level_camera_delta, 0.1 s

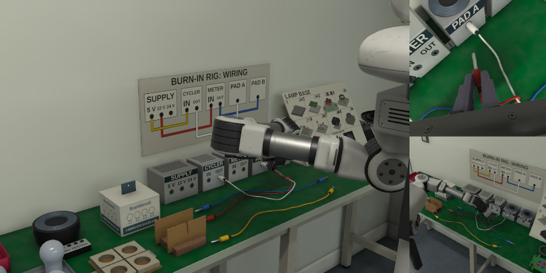R 239 557 1452, -8 78 62, 99 0 14, 12. Base. Camera 637, 0 29 96, 100 0 0

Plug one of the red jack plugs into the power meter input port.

R472503484500480500488 B500500500
